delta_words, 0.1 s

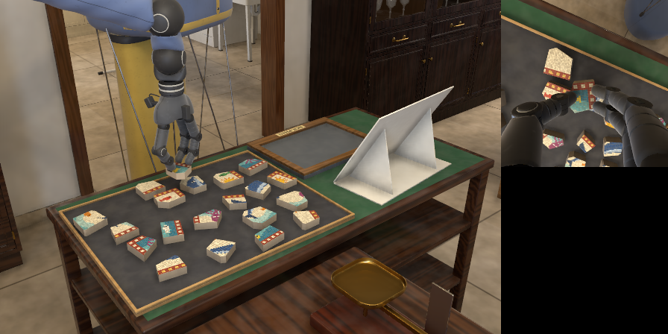R -197 618 1244, -1 100 -1, 58 1 81, 25, tips 0 -25 176, 15 21 178, -15 25 178. Camera 710, -1 46 89, 100 2 0

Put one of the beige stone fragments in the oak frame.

R right 46 up 1 away 42 tipaway 1 cw 3 close 15t500512496i500491496m500491497
